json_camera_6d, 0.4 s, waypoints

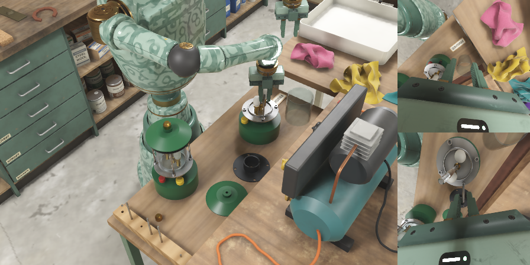R 226 -120 1465, 6 68 73, 100 -4 -5, 15. L 335 -367 1579, 7 70 71, 100 -5 -4, 35. Base. Camera 1209, -6 -69 -72
{"right": {"position": [0.226, -0.120, 1.465], "rotation": [0.005, -0.728, 0.686, 0.998, -0.037, -0.047], "gripper": 0.015}, "left": {"position": [0.335, -0.367, 1.579], "rotation": [-0.008, -0.716, 0.698, 0.998, -0.053, -0.043], "gripper": 0.035}, "base": [0.000, 0.000, 0.000]}

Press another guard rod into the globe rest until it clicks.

{"right": {"position": [0.215, -0.149, 1.418], "rotation": [0.001, -0.728, 0.686, 0.998, -0.041, -0.045], "gripper": 0.015}, "left": {"position": [0.335, -0.367, 1.580], "rotation": [-0.008, -0.716, 0.698, 0.998, -0.053, -0.043], "gripper": 0.035}, "base": [0.000, 0.000, 0.000]}
